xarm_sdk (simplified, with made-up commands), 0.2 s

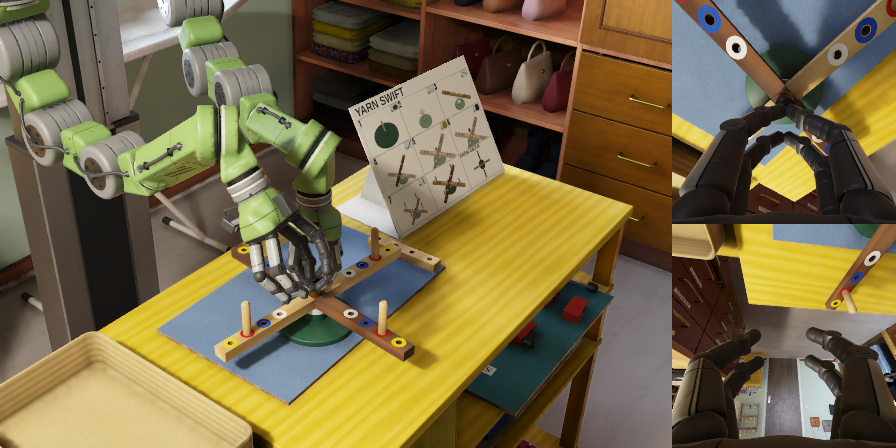R 760 -172 247, 56 11 -82, -20 98 0, 50, tips 18 -33 147, 18 33 147, -18 33 147, -18 -33 146. L 642 -24 117, 1 0 -100, 72 70 1, 0, tips 18 8 146, 18 -4 145, -18 -6 147, -18 6 147. Base. Camera 1481 -918 987, -56 64 -53, 75 67 1
right.set_servo_cartesian([760.4, -172.1, 246.6, -179.8, 35.0, -168.5])
right.set_gripper_position(334)
right.move_thumb(18.3, -32.8, 146.7)
right.move_index(18.4, 32.8, 146.6)
right.move_middle(-18.4, 32.8, 146.7)
right.move_ring(-18.4, -33.0, 146.5)
left.set_servo_cartesian([641.7, -23.9, 117.0, 179.7, 0.3, 134.1])
left.set_gripper_position(0)
left.move_thumb(18.4, 7.7, 146.1)
left.move_index(18.4, -4.4, 145.3)
left.move_middle(-18.4, -6.1, 146.6)
left.move_ring(-18.4, 6.1, 146.7)
base.move(0.0, 0.0, 0.0)

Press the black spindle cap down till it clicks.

right.set_servo_cartesian([761.3, -172.1, 245.9, -179.9, 34.9, -168.6])
right.move_index(18.4, 33.6, 146.5)
right.move_middle(-18.4, 32.5, 146.5)
right.move_ring(-18.4, -32.2, 146.6)
left.set_servo_cartesian([641.3, -22.9, 100.8, 179.8, 0.0, 134.1])
left.set_gripper_position(3)
left.move_thumb(18.4, 2.9, 144.3)
left.move_index(18.4, 1.8, 143.8)
left.move_middle(-18.4, 1.4, 143.5)
left.move_ring(-18.4, -1.4, 143.2)
base.move(0.1, 0.0, 0.0)
